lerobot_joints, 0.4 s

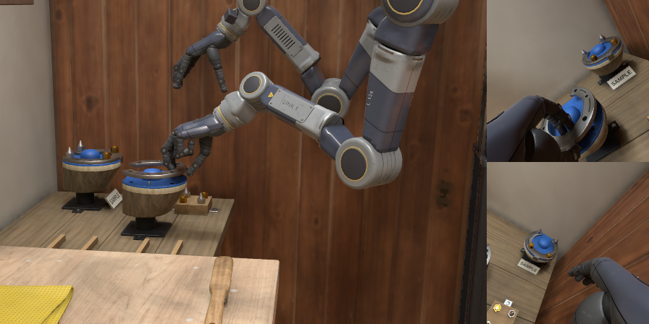R joints 16 39 -16 99 11 -97 7, 563 -216 297, 4 4 -100, 100 -2 4, 96, tips 15 -12 123, 21 106 124, 4 106 125, -13 107 122, -28 104 102. L joints -29 18 -8 86 -33 -66 46, 540 4 145, 25 2 -97, -96 -10 -25, 23, tips 16 -33 124, 23 -71 125, 7 -71 125, -10 -43 56, -22 -42 51. Torso joints 716. Base. Camera 142 1397 501, 18 -96 -23, -98 -19 2
{"right_j1.pos": 16.2, "right_j2.pos": 39.0, "right_j3.pos": -15.9, "right_j4.pos": 99.1, "right_j5.pos": 11.1, "right_j6.pos": -96.9, "right_j7.pos": 7.2, "right_grip.pos": 100, "right_thumb_x.pos": 14.9, "right_thumb_y.pos": -12.0, "right_thumb_z.pos": 123.1, "right_index_x.pos": 21.1, "right_index_y.pos": 105.6, "right_index_z.pos": 124.2, "right_middle_x.pos": 3.9, "right_middle_y.pos": 106.3, "right_middle_z.pos": 125.3, "right_ring_x.pos": -12.6, "right_ring_y.pos": 106.7, "right_ring_z.pos": 121.6, "right_little_x.pos": -28.2, "right_little_y.pos": 104.3, "right_little_z.pos": 102.2, "left_j1.pos": -28.7, "left_j2.pos": 18.1, "left_j3.pos": -7.8, "left_j4.pos": 86.4, "left_j5.pos": -32.6, "left_j6.pos": -65.8, "left_j7.pos": 45.8, "left_grip.pos": 24, "left_thumb_x.pos": 15.5, "left_thumb_y.pos": -33.1, "left_thumb_z.pos": 123.5, "left_index_x.pos": 23.3, "left_index_y.pos": -70.6, "left_index_z.pos": 125.2, "left_middle_x.pos": 6.8, "left_middle_y.pos": -70.7, "left_middle_z.pos": 125.1, "left_ring_x.pos": -9.9, "left_ring_y.pos": -43.3, "left_ring_z.pos": 55.7, "left_little_x.pos": -21.7, "left_little_y.pos": -41.5, "left_little_z.pos": 50.8, "t1.pos": 715.8, "forward.pos": 0.0, "left.pos": 0.0, "turn_left.pos": 0.0}

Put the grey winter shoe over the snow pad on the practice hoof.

{"right_j1.pos": 16.3, "right_j2.pos": 38.9, "right_j3.pos": -15.9, "right_j4.pos": 99.1, "right_j5.pos": 11.1, "right_j6.pos": -96.9, "right_j7.pos": 7.2, "right_grip.pos": 100, "right_thumb_x.pos": 14.9, "right_thumb_y.pos": -12.0, "right_thumb_z.pos": 123.1, "right_index_x.pos": 21.1, "right_index_y.pos": 105.6, "right_index_z.pos": 124.3, "right_middle_x.pos": 3.9, "right_middle_y.pos": 106.3, "right_middle_z.pos": 125.3, "right_ring_x.pos": -12.6, "right_ring_y.pos": 106.7, "right_ring_z.pos": 121.6, "right_little_x.pos": -28.2, "right_little_y.pos": 104.3, "right_little_z.pos": 102.2, "left_j1.pos": -29.0, "left_j2.pos": 17.2, "left_j3.pos": -8.3, "left_j4.pos": 86.1, "left_j5.pos": -34.6, "left_j6.pos": -65.0, "left_j7.pos": 47.1, "left_grip.pos": 8, "left_thumb_x.pos": 19.0, "left_thumb_y.pos": -65.1, "left_thumb_z.pos": 108.5, "left_index_x.pos": 21.4, "left_index_y.pos": -51.6, "left_index_z.pos": 119.2, "left_middle_x.pos": 5.7, "left_middle_y.pos": -52.8, "left_middle_z.pos": 117.9, "left_ring_x.pos": -10.1, "left_ring_y.pos": -43.6, "left_ring_z.pos": 55.5, "left_little_x.pos": -21.1, "left_little_y.pos": -40.7, "left_little_z.pos": 51.4, "t1.pos": 715.9, "forward.pos": 0.0, "left.pos": 0.0, "turn_left.pos": 0.0}
